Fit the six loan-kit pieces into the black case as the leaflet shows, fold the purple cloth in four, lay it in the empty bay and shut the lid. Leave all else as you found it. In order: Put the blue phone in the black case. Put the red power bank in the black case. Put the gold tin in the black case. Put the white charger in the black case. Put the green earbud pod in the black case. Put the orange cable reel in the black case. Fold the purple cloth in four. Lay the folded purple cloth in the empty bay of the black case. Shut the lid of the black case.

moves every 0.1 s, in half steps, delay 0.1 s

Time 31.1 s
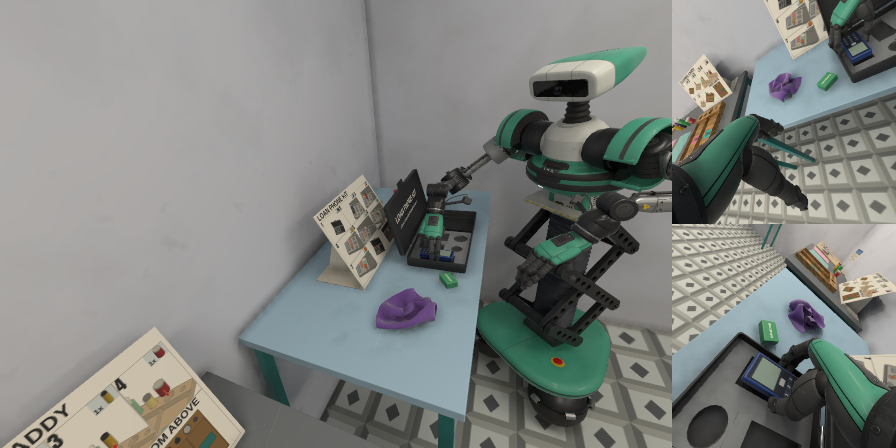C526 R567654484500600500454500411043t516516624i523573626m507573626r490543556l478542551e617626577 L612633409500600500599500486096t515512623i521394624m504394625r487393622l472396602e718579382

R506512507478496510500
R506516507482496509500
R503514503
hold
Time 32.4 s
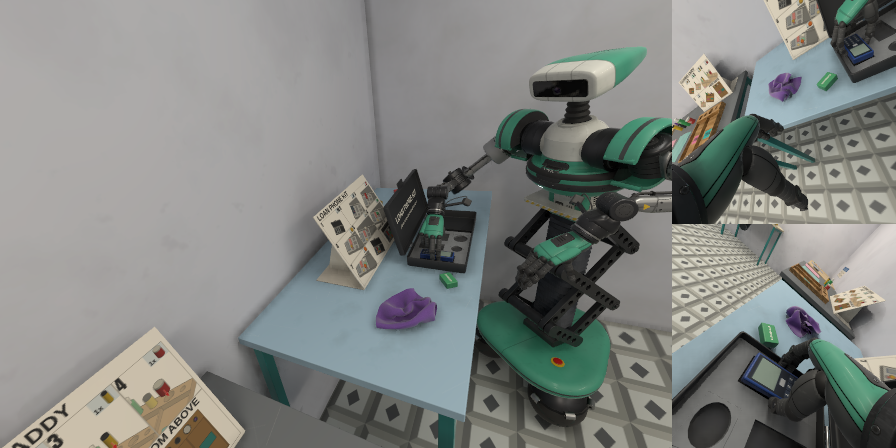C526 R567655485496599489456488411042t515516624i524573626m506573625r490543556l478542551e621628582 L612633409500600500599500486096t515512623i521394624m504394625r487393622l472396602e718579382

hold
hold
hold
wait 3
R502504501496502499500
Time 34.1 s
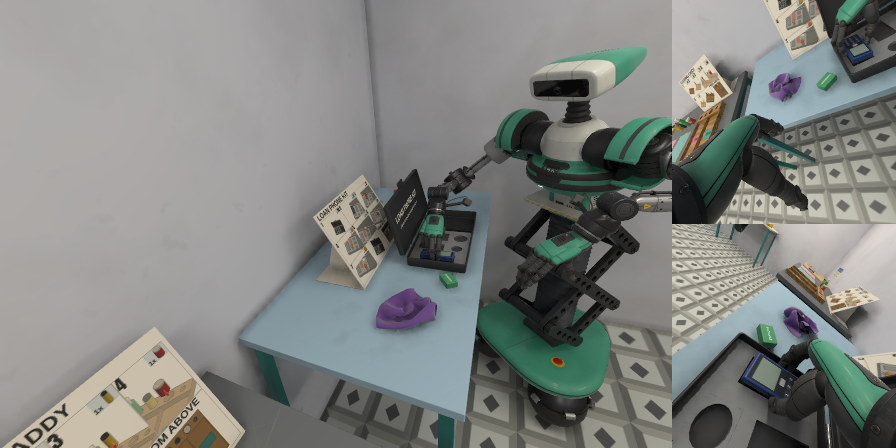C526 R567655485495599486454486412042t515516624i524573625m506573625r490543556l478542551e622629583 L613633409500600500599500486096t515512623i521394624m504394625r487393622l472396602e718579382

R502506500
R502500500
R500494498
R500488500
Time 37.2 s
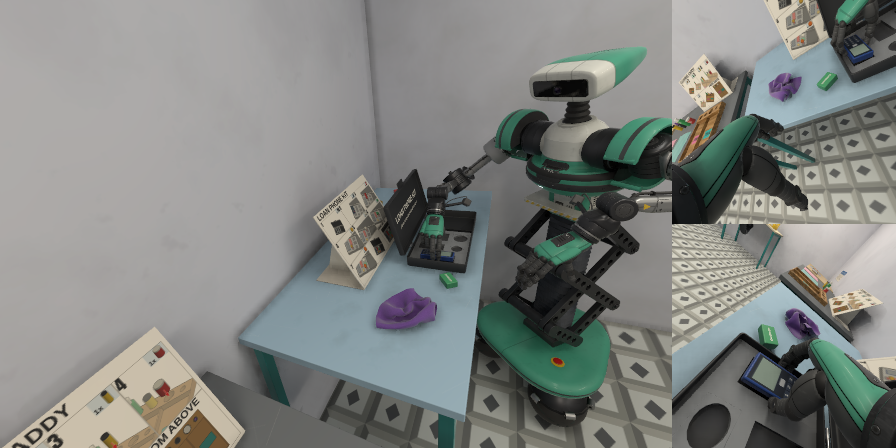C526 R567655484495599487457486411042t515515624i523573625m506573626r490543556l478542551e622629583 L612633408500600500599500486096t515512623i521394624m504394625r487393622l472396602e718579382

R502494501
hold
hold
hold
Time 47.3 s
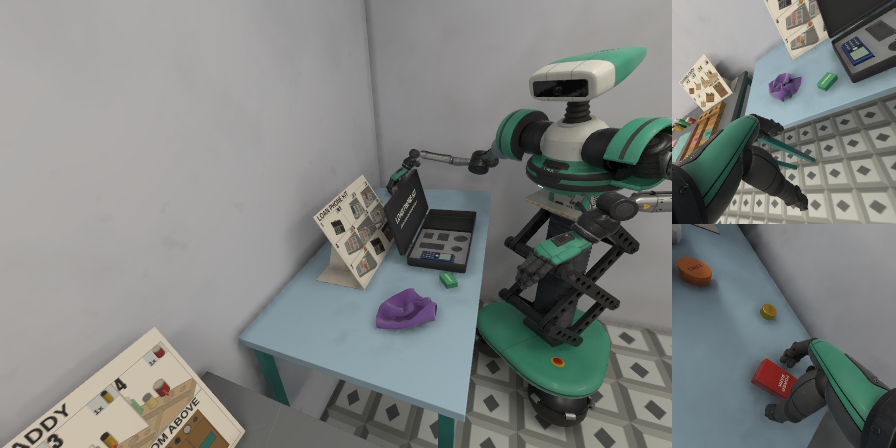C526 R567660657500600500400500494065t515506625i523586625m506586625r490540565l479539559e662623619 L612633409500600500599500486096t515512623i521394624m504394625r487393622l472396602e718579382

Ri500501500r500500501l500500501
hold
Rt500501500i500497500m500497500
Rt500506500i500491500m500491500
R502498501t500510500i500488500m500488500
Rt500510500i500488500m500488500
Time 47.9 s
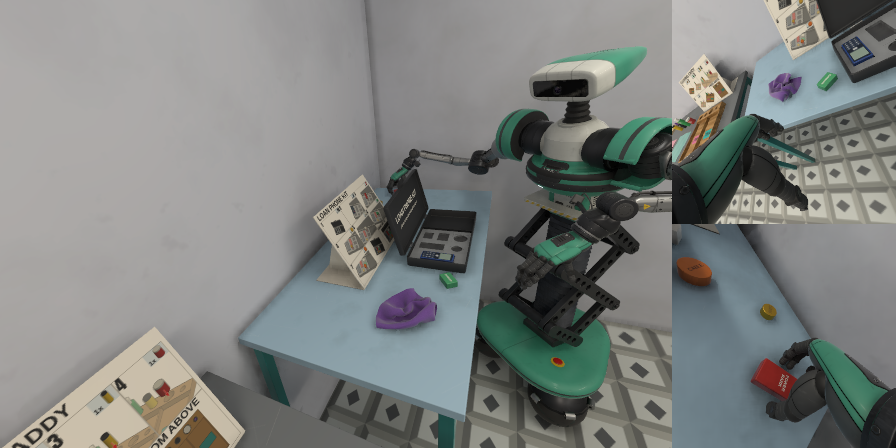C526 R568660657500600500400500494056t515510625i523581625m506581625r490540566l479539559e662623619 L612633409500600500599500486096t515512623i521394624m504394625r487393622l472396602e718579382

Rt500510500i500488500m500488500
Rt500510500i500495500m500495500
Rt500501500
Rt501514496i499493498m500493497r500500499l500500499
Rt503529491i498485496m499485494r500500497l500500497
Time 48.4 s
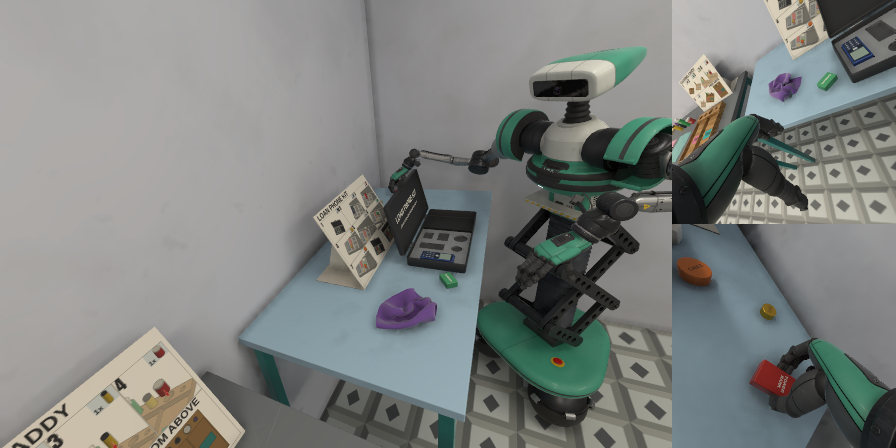C526 R568660657500600500400500494037t515519625i524571626m506571626r490540566l479539559e662623619 L613633409500600500599500486096t515512623i521394624m504394625r487393622l472396602e718579382

R500496500t504538486i498481494m499482492l501500497
R500490500t504538486i498481494m499482493r500500497
R500480500t504539485i498478493m499479492r500500497l501501498
R500472500t503538486m499480493l501500498
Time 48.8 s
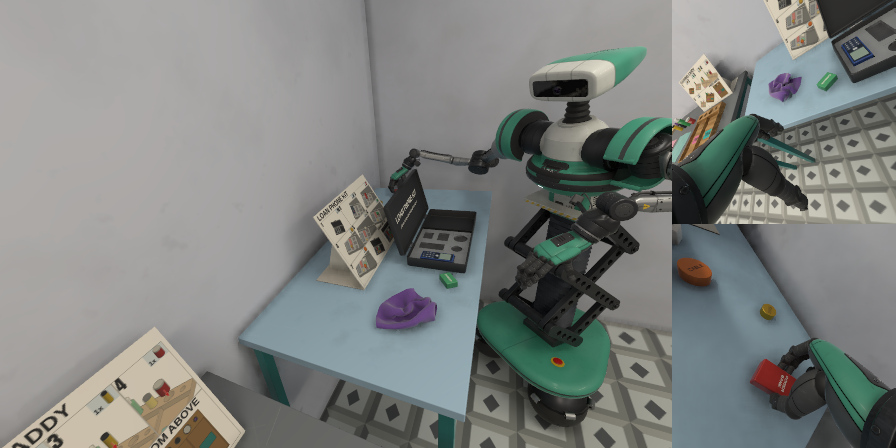C526 R568659658500600500400500494034t515521624i523570625m506570625r490540563l479539557e662622619 L612633409500600500599500486096t515512623i521394624m504394625r487393622l472396602e718579382

R500464500t503535487i498480494m499481493r500500497l500500498
R500462500t503532489i498482495m500483494l500500498
R500464500t502528491i498485496m500485495r500501497l500500498
R500472500t502525493i499486497m500487496l500501498
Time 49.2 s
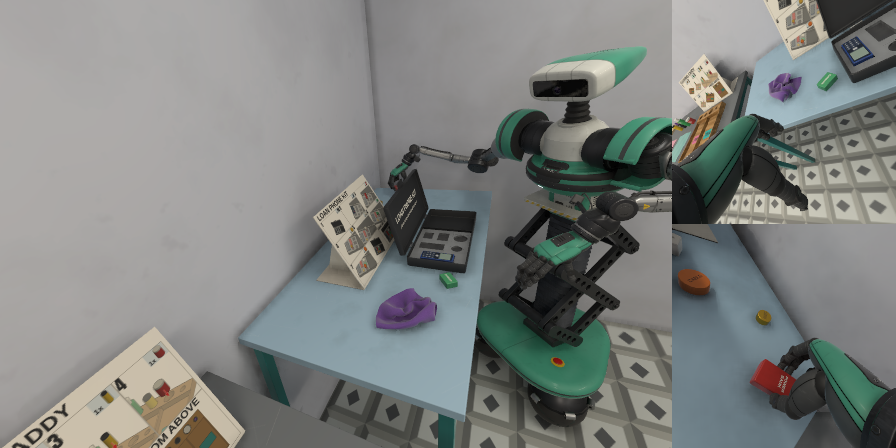C526 R568653658500600500400500494034t515521624i523570625m506570625r490540559l479540554e662621620 L612633409500600500599500486096t515512623i521394624m504394625r487393622l472396602e718579382

R500484500t501524494i499487497m499488496
Rt501522494i499488497r499501498l500501499
R500498500t501521495i499489497m499489496l500501499
Rt502520495r500501499
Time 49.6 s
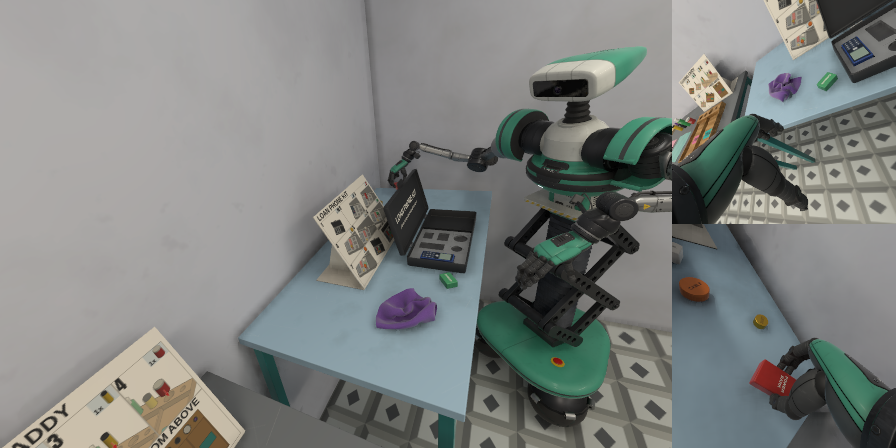C526 R568649657500600500400500494034t515520624i524570625m506570626r490541557l478541552e662620620 L612633409500600500599500486096t515512623i521394624m504394625r487393622l472396602e718579382

Rt502523494i499488497m500488496r500502499
Rt502526493i498487496m500487495
R500490500t502529492i498486496m500486495
R500474500i498485496
R508456490500496500500t503530491m499485495
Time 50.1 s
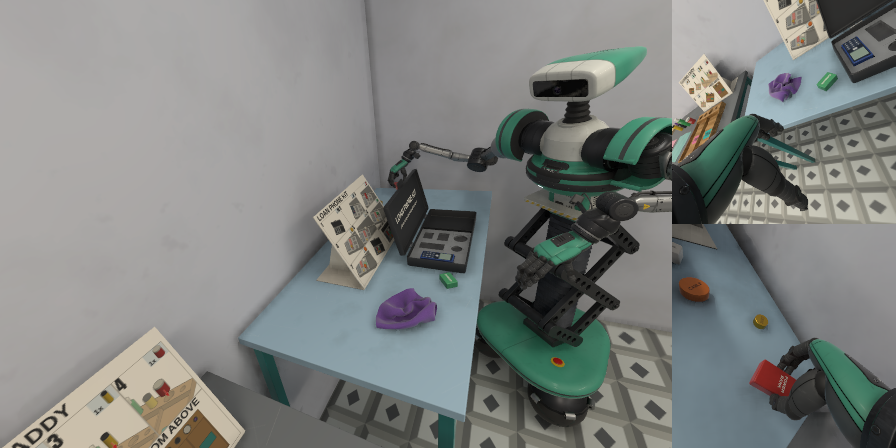C526 R568649657500600500400500494034t515520624i524569625m507569625r490543556l478541551e662620621 L612633409500600500599500486096t515512623i521394624m504394625r487393622l472396602e718579382

R526444473500488500500
R547448449500476500500t503529492m499486495
R568466424500466500500
R576482407498460499500t503527492i498486496
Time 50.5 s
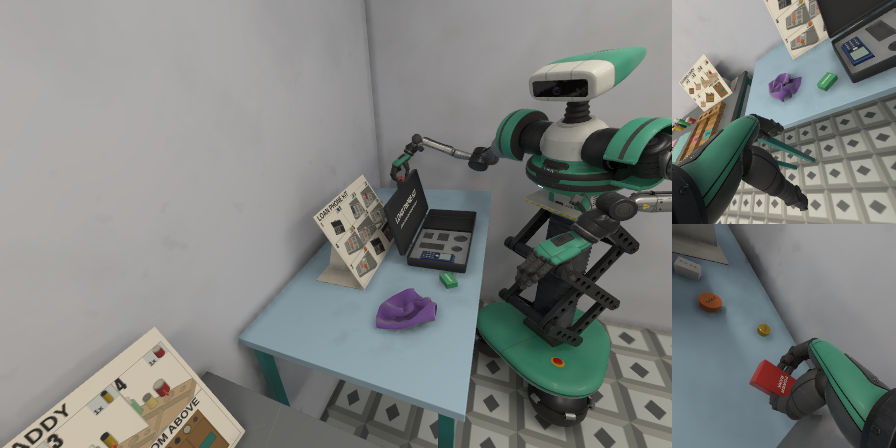C526 R572639652500600500401500486034t515520624i524569625m507569625r490543556l478541551e665620621 L612633409500600500599500486096t515512623i521394624m504394625r487393622l472396602e718579382

R576490397498458499500t503526493i498487496m499487495
R568490393498458499500i499488497
R561490388498462499500t502525494m499488496
R554488384498464499500
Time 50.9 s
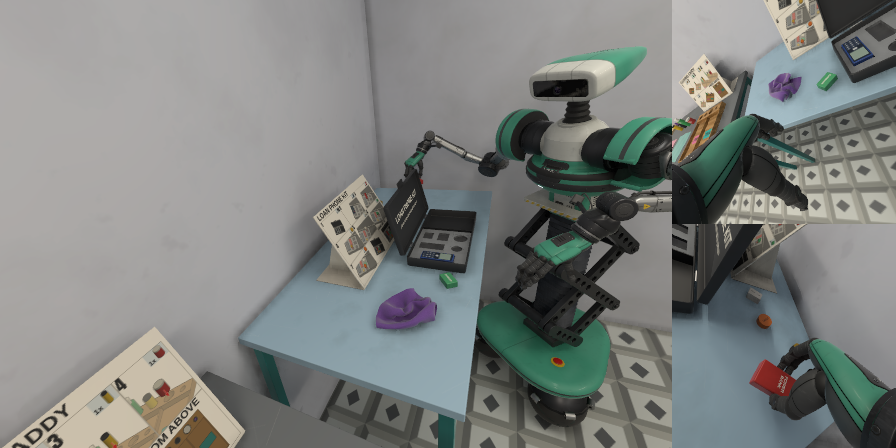C526 R587636633499600501409500459034t515520624i523569625m506569625r490543556l478541551e676627615 L613633409500600500599500486096t515512623i521394624m504394625r487393622l472396602e718579382

R547488379498464499500
R540490377498466499500e527512483
R531490375498468499500
R522492373498470499500
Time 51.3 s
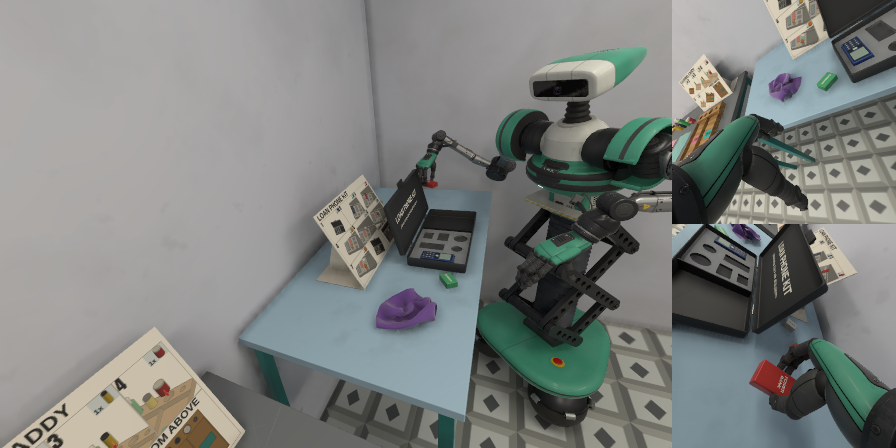C526 R597634609499600501421500438034t515520624i524569625m506569625r490543556l478541551e682631611 L612633409500600500599500486096t515512623i521394624m504394625r487393622l472396602e718579382

R514494373498470499500
R503498371498472499500
R495500371498472499500
R485502372496474501500
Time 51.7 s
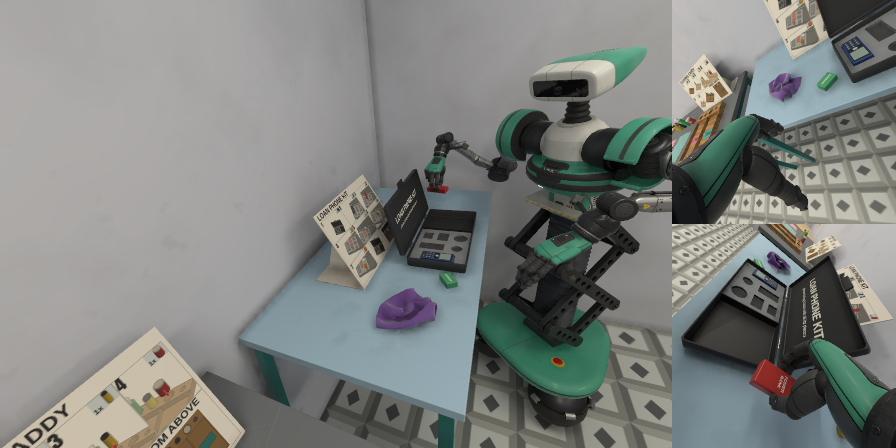C526 R600633584500600501435501424034t515520624i524569625m506569625r490543556l478541551e682632610 L613633409500600500599500486096t515512623i521394624m504394625r487393622l472396602e718579382

R477504372496478501500
R469506374498482500500
R464506377498484500500
R456508379496488501500
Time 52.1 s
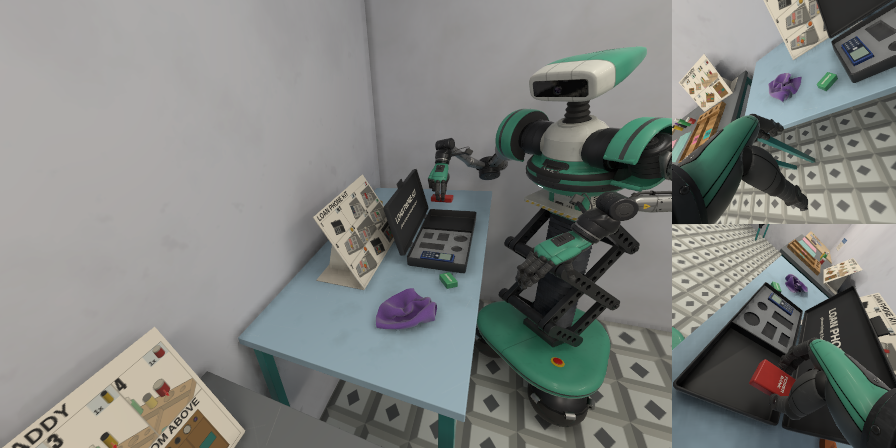C526 R596634558501600501448501414034t515520624i524569625m506569625r490543556l478541551e669629614 L613633409500600499599500486096t515512623i521394624m504394625r487393622l472396602e718579382

R450510380496494501500e390478490
R445512384e390494465
R441512387499504502500e398512439
R435516388497506503500e410526419
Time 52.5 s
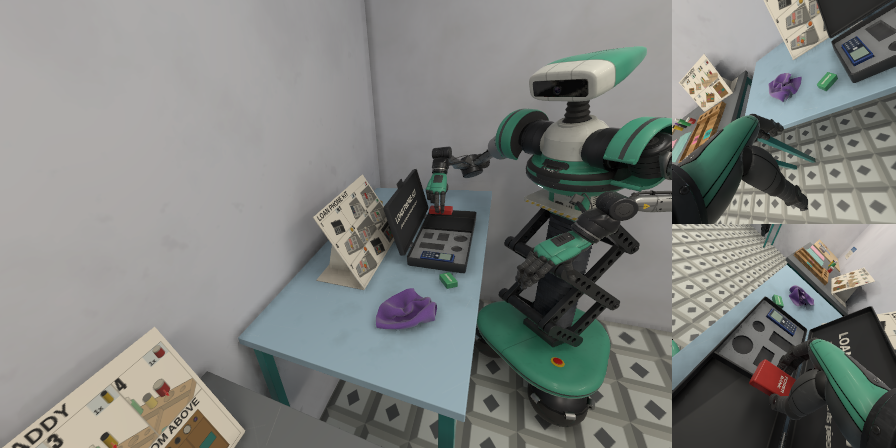C526 R587637535501600501453501412034t515520624i524569625m506569625r490543556l478541551e646624612 L612633409500600499599500486096t515512623i521394624m504394625r487393622l472396602e718579382

R432520391497508503500
R438534400
R446546414499498502500
R463552441499492502500
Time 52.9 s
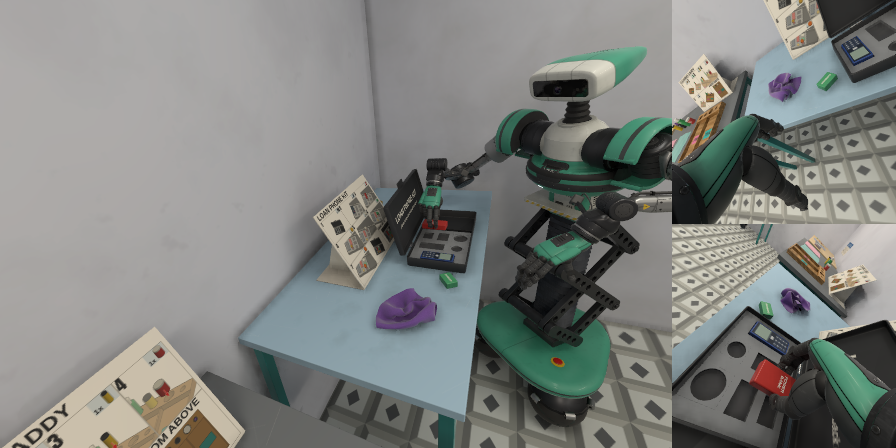C526 R574641513501600500449501414034t515520624i524569625m506569625r490543556l478541551e630629595 L612633409500600500599500486096t515512623i521394624m504394625r487393622l472396602e718579382

R480548470
R495534489
R500516498
hold
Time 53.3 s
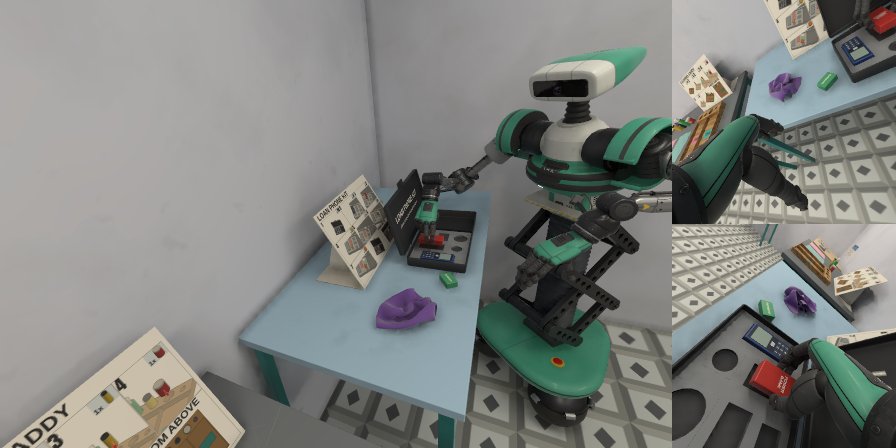C526 R569651505500600500452500412034t515520624i524569625m506569625r490543556l478541551e628631588 L612633409500600500599500486096t515512623i521394624m504394625r487393622l472396602e718579382

R500500500
R502500500500498500500
hold
R500498500
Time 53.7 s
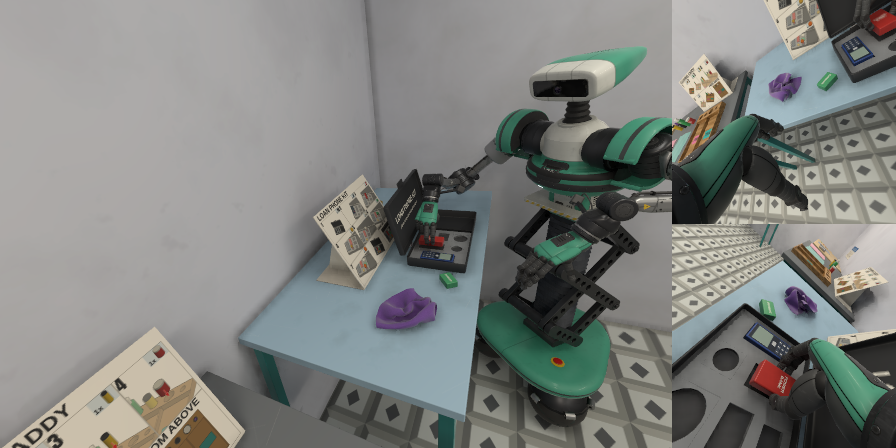C526 R569651505500600500453500412034t515520624i524569625m506569625r490543556l478541551e628632589 L612633409500600500599500486096t515512623i521394624m504394625r487393622l472396602e718579382

hold
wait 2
R501506498
R503512497
R503516497
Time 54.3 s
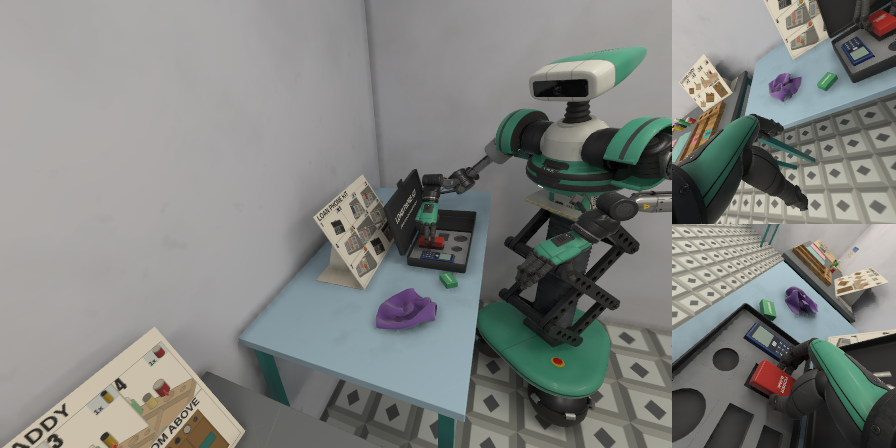C526 R569652505500600500453500412034t515520624i524569625m506569625r490543556l478541551e628632588 L612633409500600500599500486096t515512623i521394624m504394625r487393622l472396602e718579382

R502514500
R500512500
R500512500
hold
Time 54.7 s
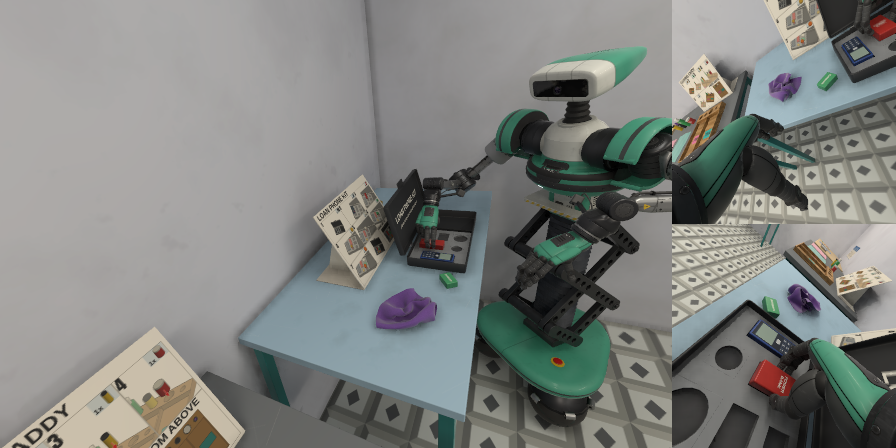C526 R569655505500600500453500412034t515520624i524569625m506569625r490543556l478541551e629633589 L612633409500600500599500486096t515512623i521394624m504394625r487393622l472396602e718579382

R500502500500498500500
hold
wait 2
Rt500513498i499494499m500494498
Rt501500500i500499500m500499500
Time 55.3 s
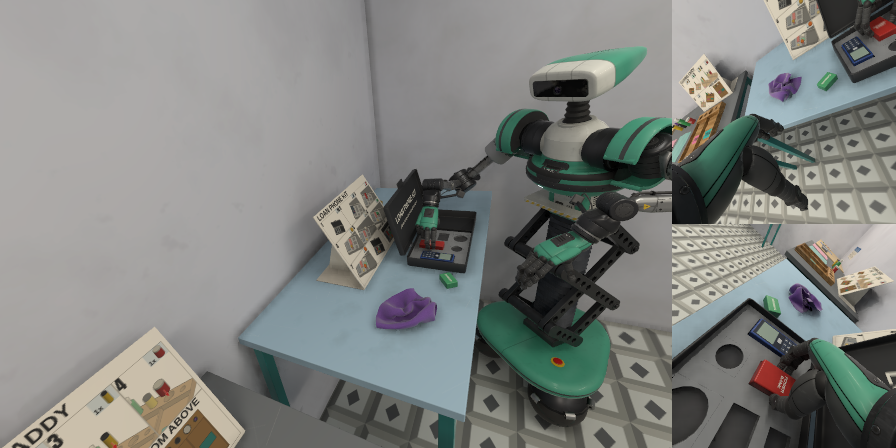C526 R569656505500600500454500411034t515520624i524569625m506569625r490543556l478541551e630633589 L612633409500600500599500486096t515512623i521394624m504394625r487393622l472396602e718579382

Rt500499500i500501500m500501500
Rt500499500i500502500m500502500
Rt500499500i500502500m500502500
Rt500498500i500503500m500503500
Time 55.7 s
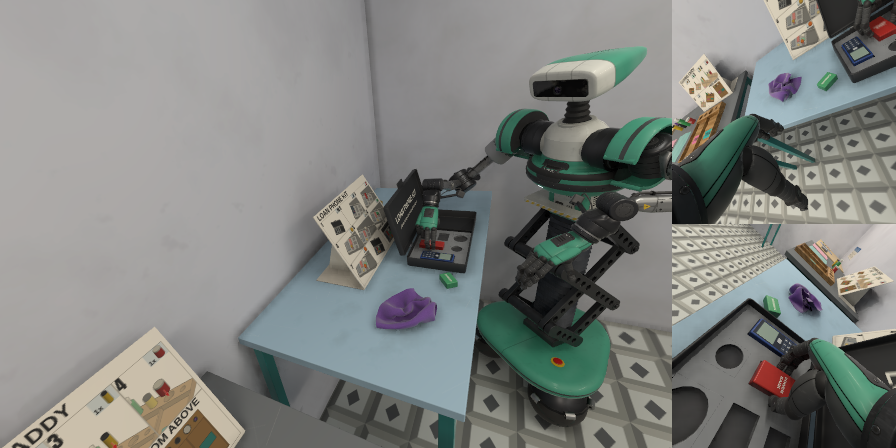C526 R569656505500600500454500411039t515517625i524571626m506571626r490543556l478541551e630633589 L612633409500600500599500486096t515512623i521394624m504394625r487393622l472396602e718579382

Rt500493500i500509500m500509500r500498504l500500502
Rt500495500l500499503
Rt500498500r500498507l501498506
Rr500500504
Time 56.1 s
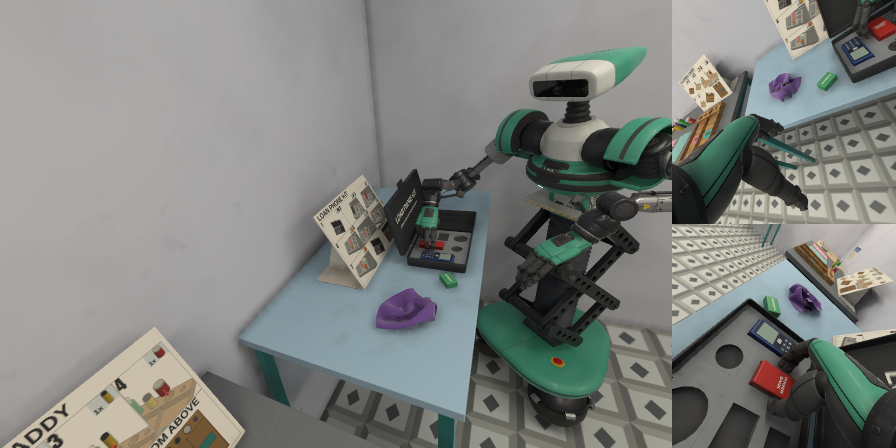C526 R569656505500600500454500411052t515512625i524578626m506579626r490542559l478541553e630633589 L612633409500600500599500486096t515512623i521394624m504394625r487393622l472396602e718579382

R500492502t500501500r500500504l500500503
R500474502t500501500l500500502
R500446502500502500500r500500502
R499414502
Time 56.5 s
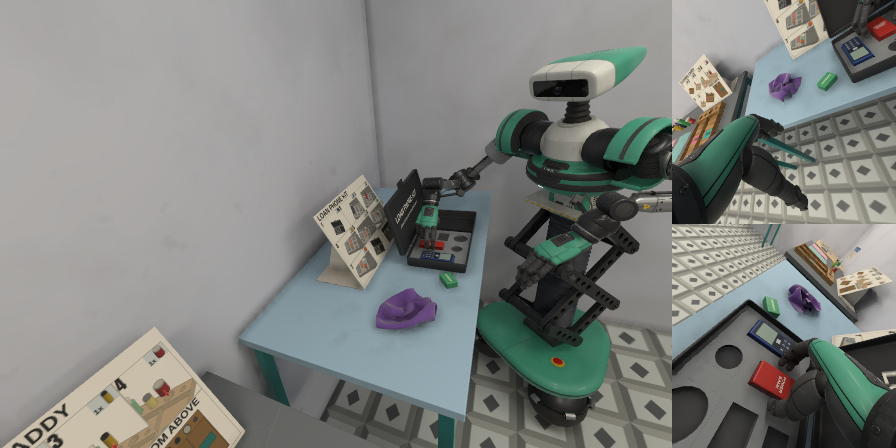C526 R569654505500600500454500411053t515513625i524580626m506580626r490541564l478540558e629632589 L612633409500600500599500486096t515512623i521394624m504394625r487393622l472396602e718579382

R498390507500504500500r500499501l500500501
R495376514500506500500r500499501
R494372518500508500500
R495368522500510500500
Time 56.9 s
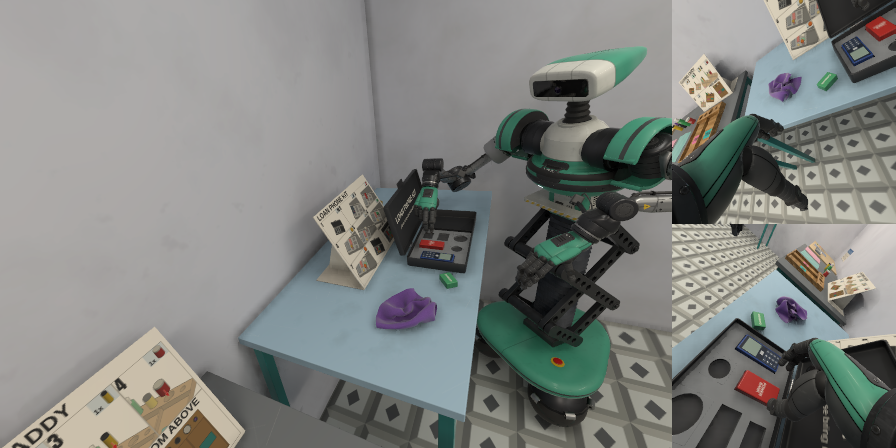C526 R569634506500600500451500413052t515513625i524580626m506580626r490540565l478539559e622627587 L612633409500600500599500486096t515512623i521394624m504394625r487393622l472396602e718579382

R494370524502510500500
R491370531501512498500
R488376542501512498500e458420512
R485384557500512500500e472404544
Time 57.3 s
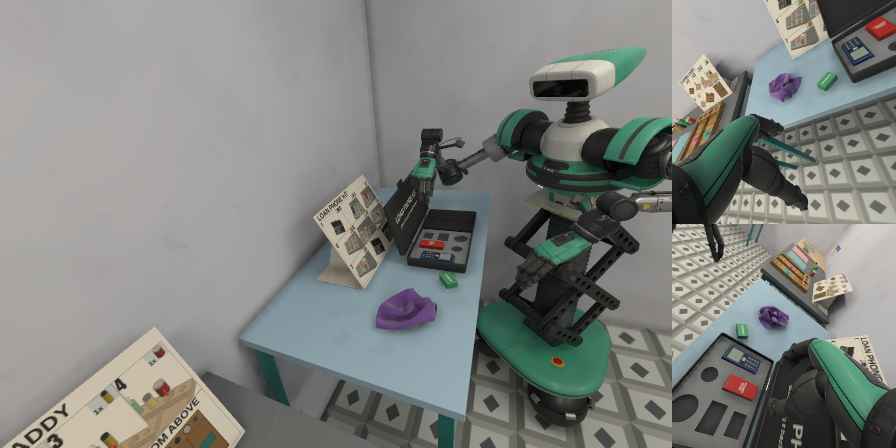C526 R567607511500600500445500417052t515513625i524580626m506580626r490540566l478539559e612616584 L612633409500600500599500486096t515512623i521394624m504394625r487393622l472396602e718579382

R480400579500514500500e492404566
R476418596500516500500e510428566
R472442612500514500500e526442572
R470464621500514500500e538460571
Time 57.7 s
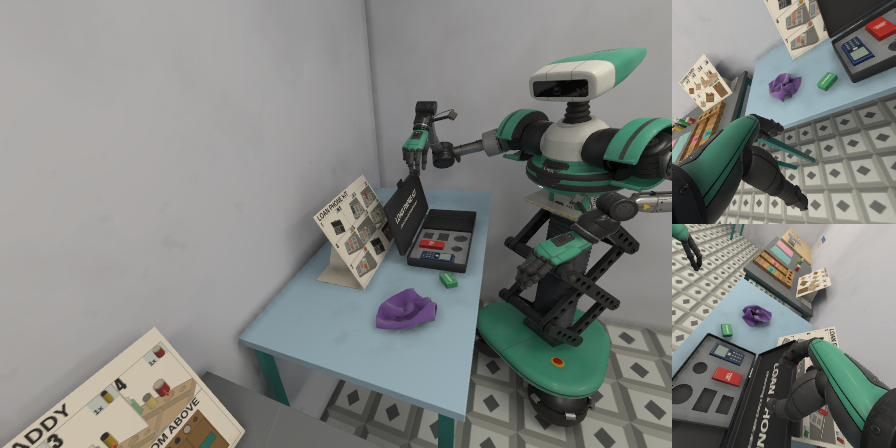C526 R564586526500600500437500423052t515513625i524580626m506580626r490540566l478539559e609598595 L612633409500600500599500486096t515512623i521394624m504394625r487393622l472396602e718579382

R468482627500514500500
R468492629500512500500
R468500629502512500500
R468500629502512500500
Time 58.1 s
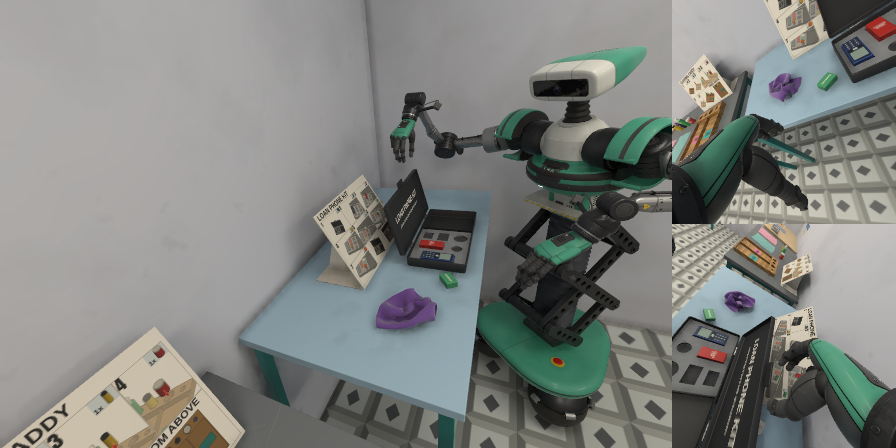C526 R557581552500600499430499429052t515513625i524580626m506580626r490540566l478539559e618592608 L613633409500600500599500486096t515512623i521394624m504394625r487393622l472396602e718579382

R468500629502512500500
R468500629500512500500
R469500627500512500500
R469500627502512500500
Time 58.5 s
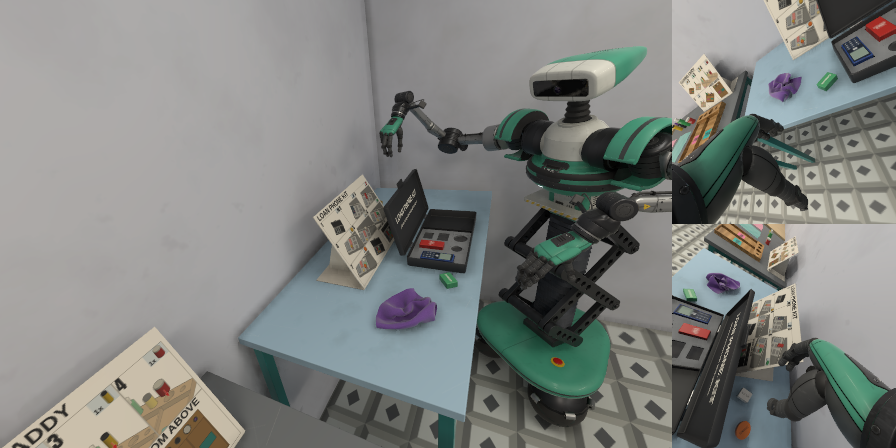C526 R551581578500600499424500435052t515513625i524580626m506580626r490540566l478539559e625589616 L612633409500600500599500486096t515512623i521394624m504394625r487393622l472396602e718579382

R468504627502512500500
R468510627502514501500
R469526625502514501500
R471544618502516500500
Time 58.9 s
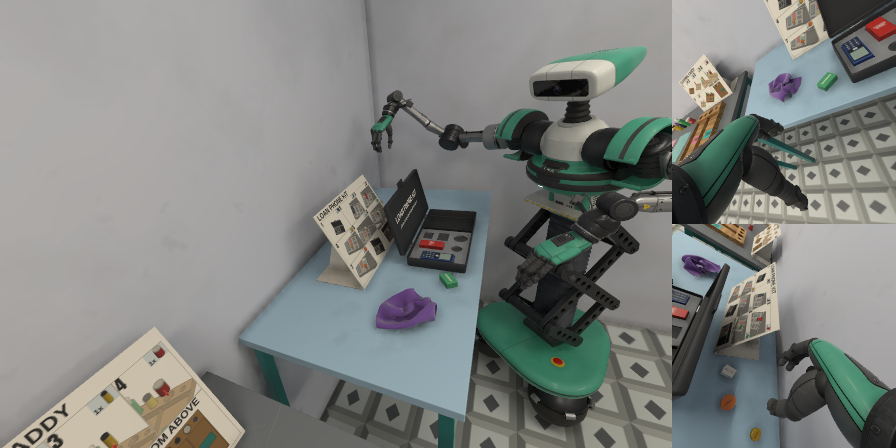C526 R544582604500600499419499442052t515513625i524580626m506580626r490540566l478539559e626586617 L612633409500600500599500486096t515512623i521394624m504394625r487393622l472396602e718579382

R475570601502518500500
R480596579502518500500
R485616557502518501500
R491626539502518501500
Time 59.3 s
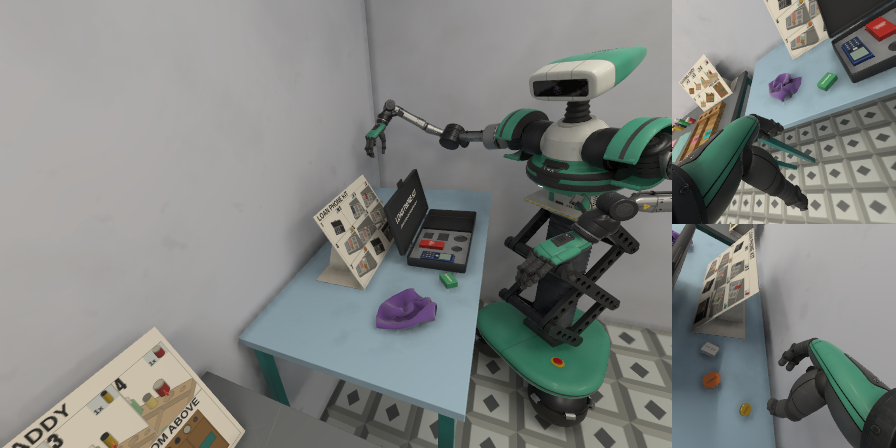C526 R539595625501600499412500452052t515513625i524580626m506580626r490540566l478539559e628587619 L612633409500600500599500486096t515512623i521394624m504394625r487393622l472396602e718579382

R496630526502516500500
R497630521500516500500
R497626519500514500500
R497620519500514500500
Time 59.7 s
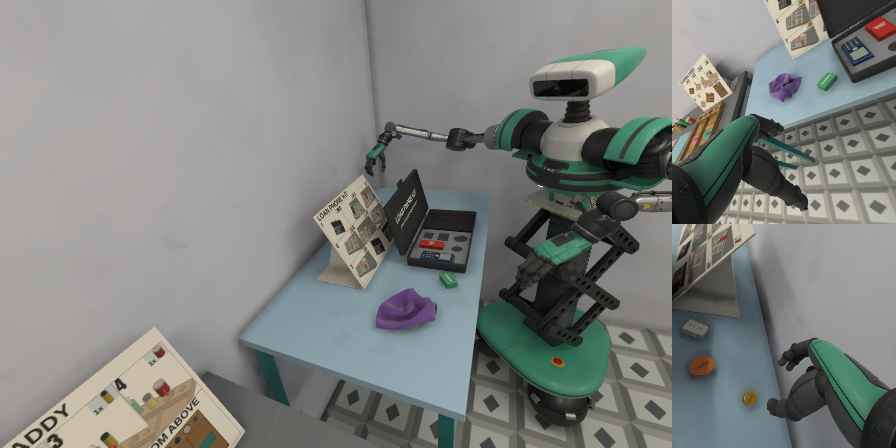C526 R537621632500600500407500462052t515513625i524580626m506580626r490540566l478539559e637593623 L613633409500600500599500486096t515512623i521394624m504394625r487393622l472396602e718579382

R498600515500510502500
R499572511500508502500
R500540508
R501516504502502500500
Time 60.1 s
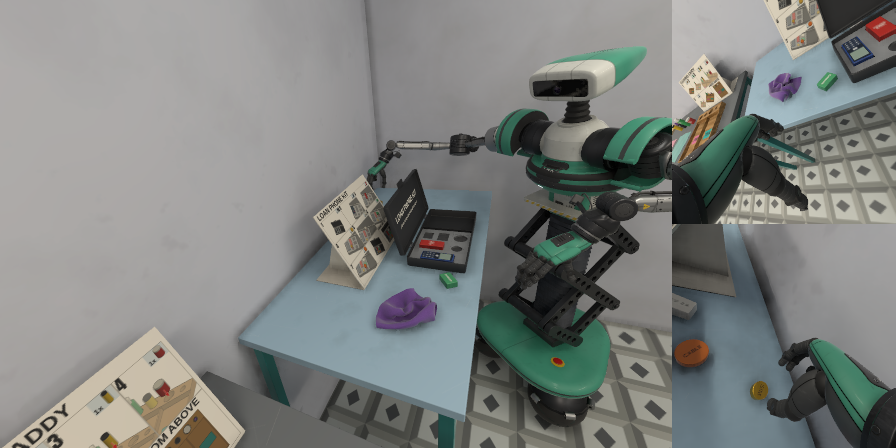C526 R536641635500600499405500469052t515513625i524580626m506580626r490540566l478539559e639599623 L612633409500600500599500486096t515512623i521394624m504394625r487393622l472396602e718579382

R500504500
hold
hold
R500498500
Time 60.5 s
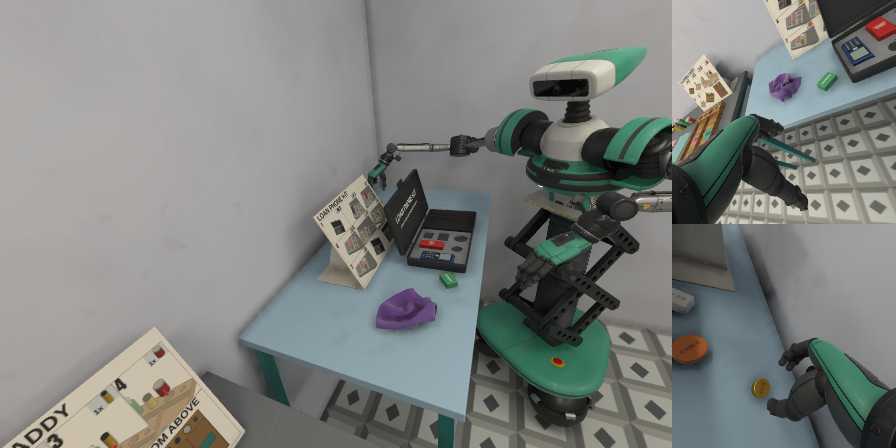C526 R537644635500600500405500470052t515513625i524580626m506580626r490540566l478539559e639600622 L612633409500600500599500486096t515512623i521394624m504394625r487393622l472396602e718579382

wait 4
R500498500
hold
hold
hold
R500516498t500495500i500505500m500505500
R501534498
R503560495
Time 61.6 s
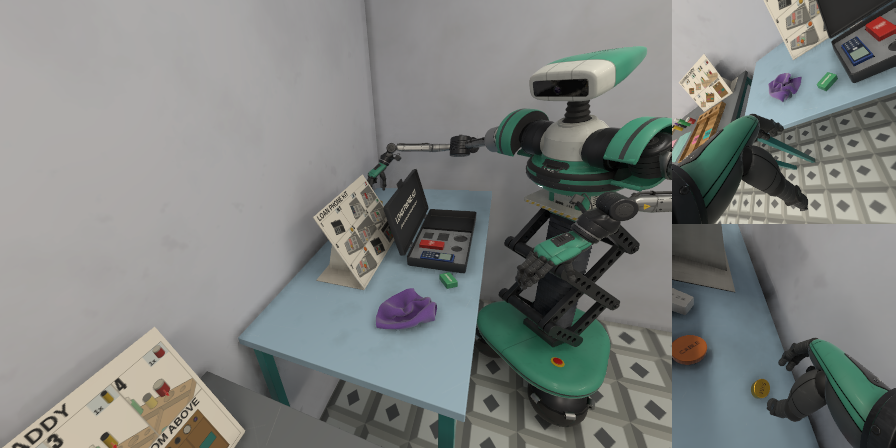C526 R536644635500600500405500470054t515512625i524581626m506581626r490540566l478539559e639600622 L613633409500600500599500486096t515512623i521394624m504394625r487393622l472396602e718579382

R503572495
R501568498
R500548500
R500524500
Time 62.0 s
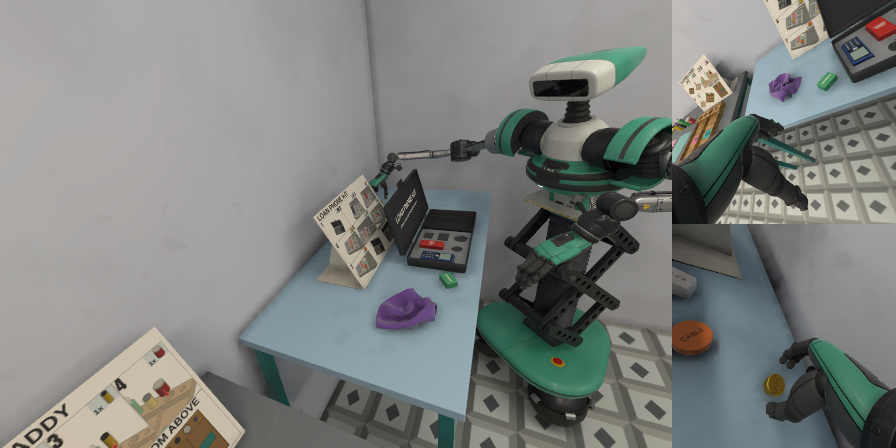C526 R537657635500600500405500470062t515508625i524585626m506585626r490540566l478539559e639606620 L612633409500600500599500486096t515512623i521394624m504394625r487393622l472396602e718579382

hold
hold
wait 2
Rt500505500i500495500m500494500
Rt500511500i500489500m500489500
